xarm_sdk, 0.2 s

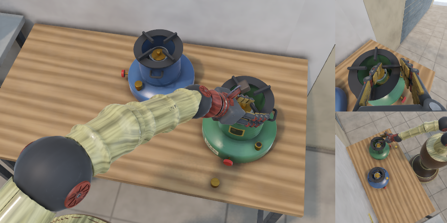R 629 -286 234, 52 -50 -69, -70 -72 -1, 58. Camera 54 -287 1151, 45 22 -86, 37 -93 -5
arm.set_servo_cartesian([628.9, -286.0, 234.1, -179.1, -46.4, -44.9])
arm.set_gripper_position(374)

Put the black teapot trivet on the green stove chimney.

arm.set_servo_cartesian([629.3, -285.6, 232.0, -178.3, -46.6, -45.4])
arm.set_gripper_position(317)
